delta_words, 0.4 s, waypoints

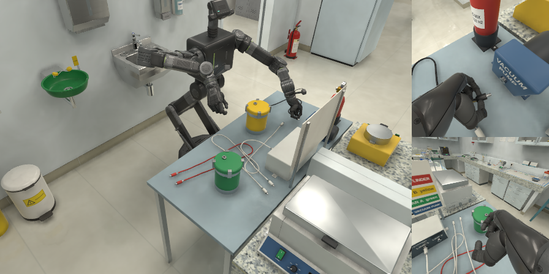R 104 826 1171, 52 85 -7, -14 0 -99, 14, tips 17 26 106, 17 68 108, 6 43 74, -10 40 66, -21 39 59. L 552 1088 1462, -9 85 -51, -77 -39 -51, 2, tips 17 -34 106, 19 -58 108, 7 -45 62, -10 -43 56, -22 -42 51. Base. Camera 1126, 0 64 76, 100 0 0

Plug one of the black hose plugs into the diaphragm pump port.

R right 0 tipaway 0 open 1t500500500i500500500m500500500r500500500l500500500 L right 19 down 6 near 15 tipaway 2 ccw 11 tipleft 3 close 2t501491496i501509496m500500500r500500500l501500500 B500500500
